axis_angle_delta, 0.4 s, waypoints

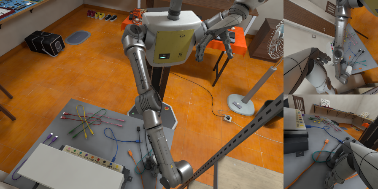R 652 -235 4, 9 -33 -94, -97 -26 0, 16, tips 16 28 122, 18 73 123, 7 47 77, -11 43 71. L 440 30 566, 50 0 -86, 13 99 8, 104, tips 9 10 133, 25 -112 135, 7 -113 135, -11 -113 131. Base. Camera 879 -369 923, -63 17 -76, 21 98 4

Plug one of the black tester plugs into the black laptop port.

right position: 0.0 0.0 0.2; gripper: 1.6; thumb: 0.1 0.0 0.0; index: 0.0 0.0 0.0; middle: 0.0 -0.1 0.3; ring: 0.0 0.0 0.1
left position: 0.0 0.0 0.0; thumb: 0.0 0.0 0.0; middle: 0.0 0.0 0.0
base: 0.0 0.0 0.0
